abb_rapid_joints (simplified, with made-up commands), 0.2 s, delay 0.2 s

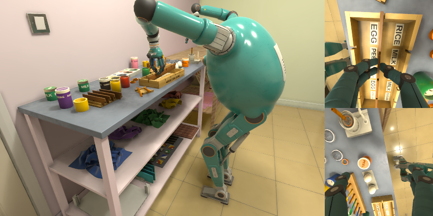R joints 144 109 -96 120 -65 101 52, 371 -364 1042, 0 0 -100, -99 17 0, 126, tips 0 -75 146, 12 74 147, -12 74 147. L joints 132 71 -104 119 -69 68 64, 426 149 907, -6 -9 -99, 100 -6 -5, 0, tips 0 8 145, 12 -8 146, -12 -8 146. Torso joints 400. Base. Camera -121 1109 1167, 44 -80 -41, -88 -47 -3
T_ROB_R: MoveAbsJ [143.7,108.6,-95.9,120.4,-65.3,101.3,51.5], v10, fine, tool0;
T_ROB_R: g_MoveTo 126.1;
T_ROB_R: Set_thumb [0.0,-74.9,145.6];
T_ROB_R: Set_index [11.5,73.7,146.7];
T_ROB_R: Set_middle [-11.5,73.7,146.7];
T_ROB_L: MoveAbsJ [132.4,71.4,-104.0,119.2,-68.8,67.6,64.1], v10, fine, tool0;
T_ROB_L: g_MoveTo 0.0;
T_ROB_L: Set_thumb [0.0,8.2,145.0];
T_ROB_L: Set_index [11.5,-7.9,146.3];
T_ROB_L: Set_middle [-11.5,-8.1,146.5];
Set_torso [399.7];
Set_base [0.0,0.0,0.0];

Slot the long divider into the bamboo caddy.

T_ROB_R: Set_index [11.5,73.6,146.8];
T_ROB_R: Set_middle [-11.5,73.6,146.8];
T_ROB_L: MoveAbsJ [132.2,71.3,-104.4,119.2,-69.6,67.8,64.2], v10, fine, tool0;
T_ROB_L: Set_thumb [0.0,-11.6,133.8];
T_ROB_L: Set_index [11.5,8.7,138.6];
T_ROB_L: Set_middle [-11.5,8.6,138.7];
Set_base [0.2,0.1,0.0];
